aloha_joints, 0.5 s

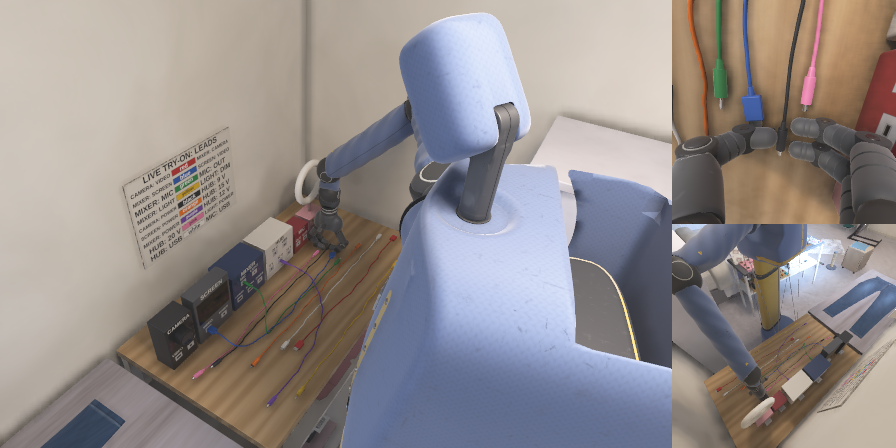R joints 63 80 -110 76 -44 4 101, 474 -868 -1, -1 -2 -100, 98 -20 0, 14, tips 0 -19 156, 15 17 157, -15 17 157. Torso joints 914. Base. Camera 96 514 1234, 19 -76 -61, -96 -28 4
[1.091, 1.396, -1.912, 1.335, -0.760, 0.068, 1.768, 0.09, 0.000, -0.019, 0.156, 0.015, 0.017, 0.157, -0.015, 0.017, 0.157, 0.914, 0.000, 0.000, 0.000]

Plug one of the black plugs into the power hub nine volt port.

[1.084, 1.388, -1.906, 1.349, -0.760, 0.053, 1.784, 0.18, 0.000, -0.025, 0.161, 0.015, 0.024, 0.162, -0.015, 0.025, 0.162, 0.914, 0.000, 0.000, 0.000]
